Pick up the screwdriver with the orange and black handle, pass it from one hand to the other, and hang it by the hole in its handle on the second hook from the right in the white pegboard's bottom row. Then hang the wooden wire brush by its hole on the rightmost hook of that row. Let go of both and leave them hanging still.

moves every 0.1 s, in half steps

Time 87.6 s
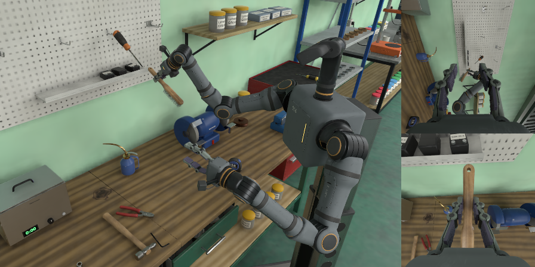C531 R456641615447567552572503569019e535669590 L497654470425491565507400494050e606706433

R528384571510504515500
R531384571509504513500
R537386572509504513500
R539388572508504515500
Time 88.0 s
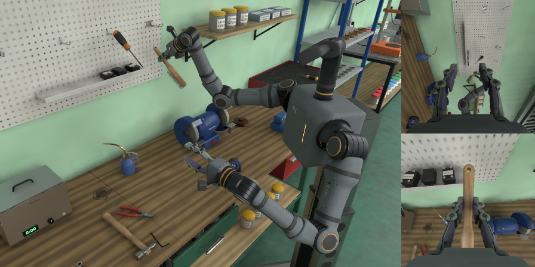C531 R461621628443559557573505568019e534659597 L497654470425491565507400494050e606706433

R542392572508504515500
R539398572509504513500
R535406570508504512500
R514426565
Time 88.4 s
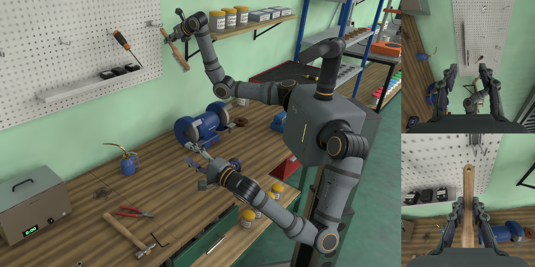C531 R467605640440553560574507567019e535649603 L497653470425491565507400494050e606706433

R497444556504502504500
R482464543503500503500
R481478527
R488488513
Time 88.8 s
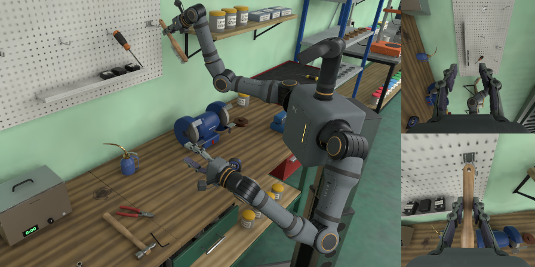C531 R464597650439551561574508567019e535641604 L497654470425491565507400494050e606706433

R497494503
hold
hold
hold
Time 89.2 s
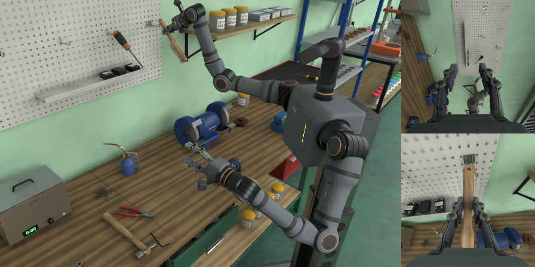C531 R464597650439550561574508567019e534640604 L497653470425491565507400494050e606706433

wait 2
R504498496
hold
R506496495
R504496496
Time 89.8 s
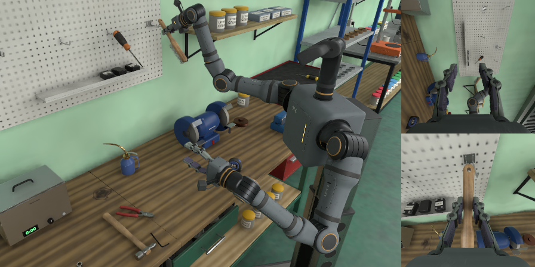C531 R464597650439550561574508567019e534641604 L497653470425491565507400494050e606706433

hold
hold
R501502501493500495500
R500506503489500491500
R500510506489500491500
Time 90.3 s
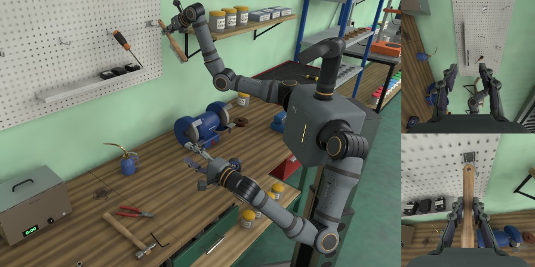C531 R464598650440554560574508566019e534638603 L497653470425491565507400494050e606706433

R500512503
R498512504500498497500
R498514507501496499500
R498514507501496499500
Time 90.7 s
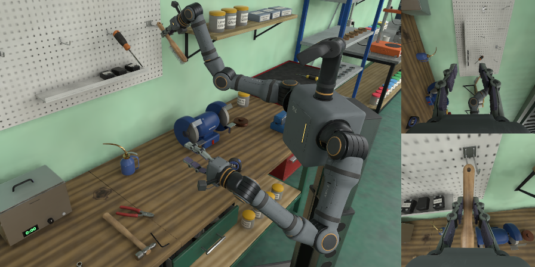C531 R462601651441556558574507567019e535638604 L497654470425491565507400494050e606706433

R498514507501496499500
R500512506503496500500
R500512506506496500500
R499512508510494505500
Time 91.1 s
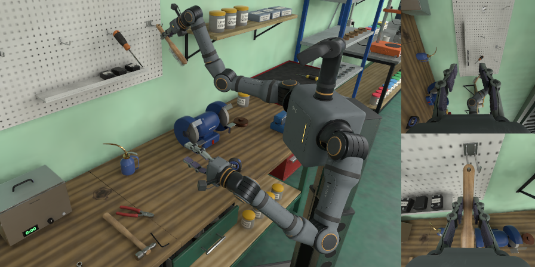C531 R462603653440555558572506569019e536642606 L497653470425491565507400494050e606706433

R501512510512494508500
R499514511516492510500
R501514513516492510500
R501512513516492510500
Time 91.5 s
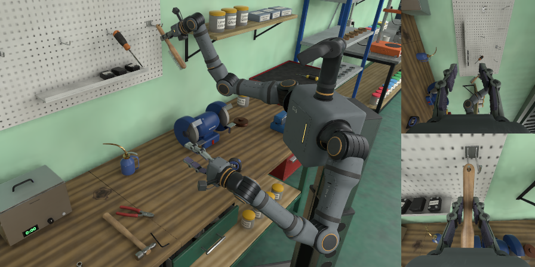C531 R461606654434545561569503572019e540650612 L497653469425491565507400494050e606706433

R501512510515494508500
R502506506511496506500
hold
R504500499
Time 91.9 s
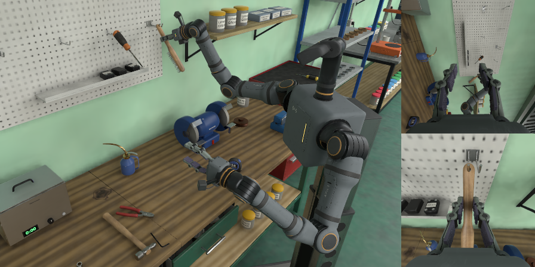C531 R461607656431537562567500575019e545654618 L497653470425491565507400494050e606706433

hold
hold
R504500499499500499520
hold
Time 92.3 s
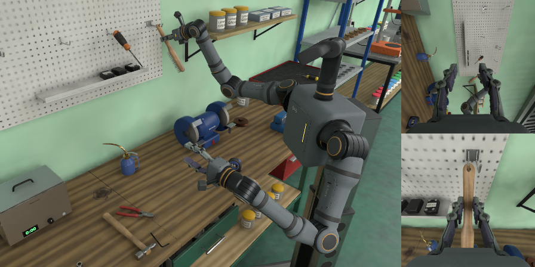C531 R461607656430537562566500575019e545654618 L497653470425491565507400494050e606706433

hold
hold
hold
hold
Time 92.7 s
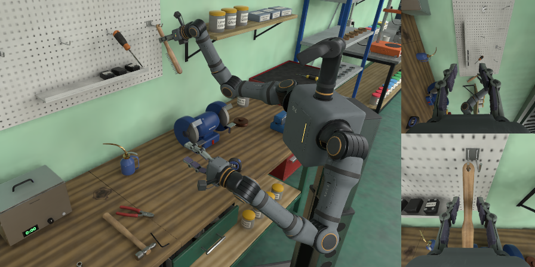C531 R461608656431538562567500575039e545654618 L497653470425491565507400494050e606706433

R506496495
R512492489
R521486481500500500504
R537480470
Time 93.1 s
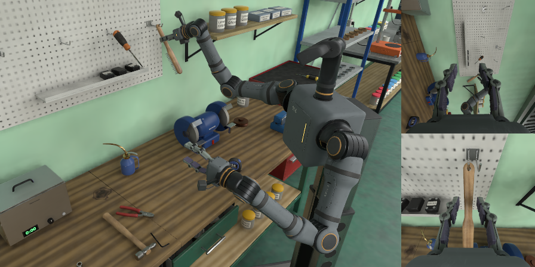C531 R463607654431538561566500575040e545654618 L497654470425491565507400494050e606706433

R549474459501500501510
R561474449
R567478443499500501507
R573486438
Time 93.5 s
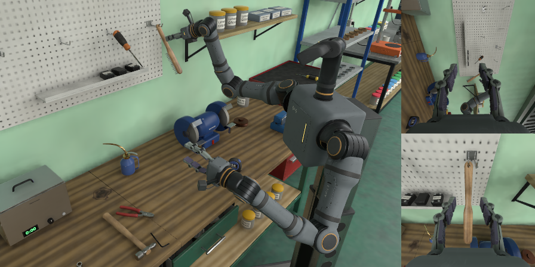C531 R473603645430537561566501575057e546655619 L497653470425491565507400494050e606706433

R573492438499500499505
R564498446
R549502459
R528502478
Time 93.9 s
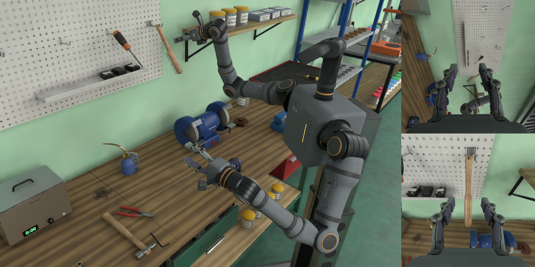C531 R482603637430537561566501575060e548656621 L497653470425491565507400494050e606706433

hold
hold
R504498499
hold
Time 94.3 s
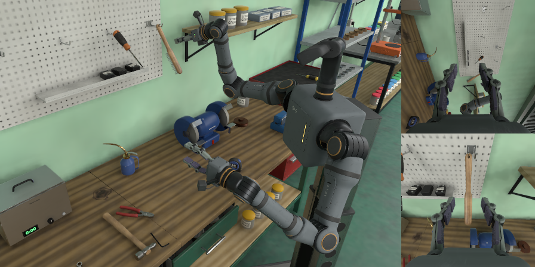C531 R484603636431538561566501575060e548656621 L497654470425491565507400494050e606706433

hold
hold
hold
hold
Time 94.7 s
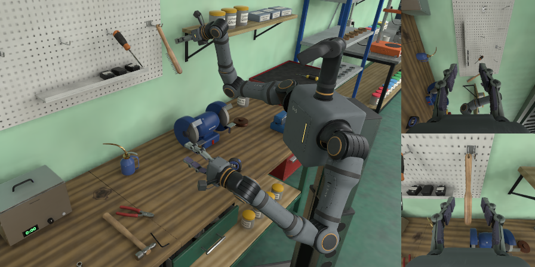C531 R484603636431538561566501575060e548656621 L497653470425491565507400494050e606706433

hold
hold
hold
hold
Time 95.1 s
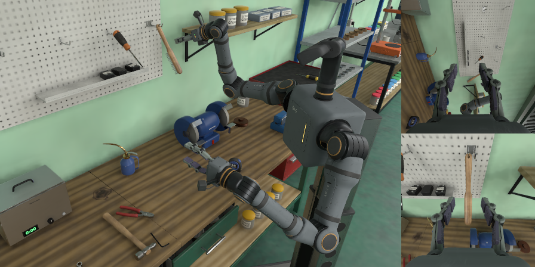C531 R484603636431538561566501575060e548656621 L497654470425491565507400494050e606706433

done
